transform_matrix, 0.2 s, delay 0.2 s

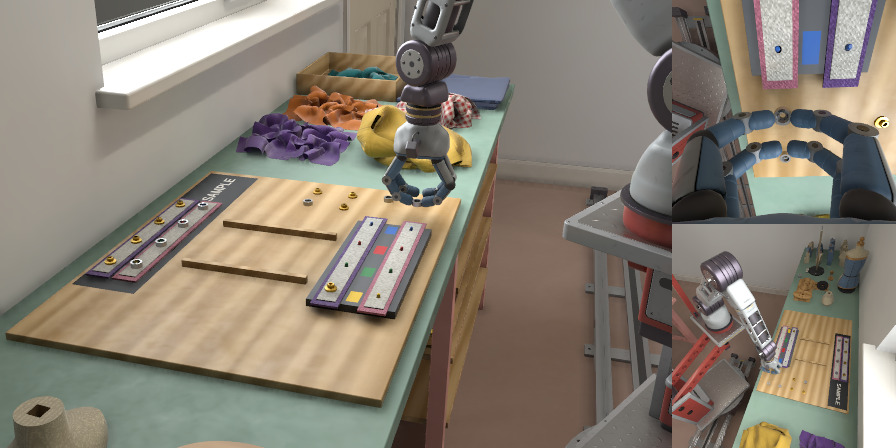R 300 -447 47, 0 0 -100, 48 -88 0, 14, tips 19 -16 130, 18 14 131, -18 10 129, -18 -10 129. Base. Camera 1322 362 581, -65 -64 -41, -71 71 0
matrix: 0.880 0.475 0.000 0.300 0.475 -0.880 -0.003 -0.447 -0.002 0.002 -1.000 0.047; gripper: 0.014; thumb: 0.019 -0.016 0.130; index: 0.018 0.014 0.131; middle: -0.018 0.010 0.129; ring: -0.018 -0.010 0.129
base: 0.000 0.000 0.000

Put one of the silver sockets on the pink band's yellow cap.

matrix: 0.880 0.476 0.001 0.387 0.476 -0.880 0.000 -0.397 0.000 0.000 -1.000 0.049; gripper: 0.011; thumb: 0.019 -0.014 0.130; index: 0.018 0.012 0.130; middle: -0.018 0.011 0.130; ring: -0.018 -0.011 0.130
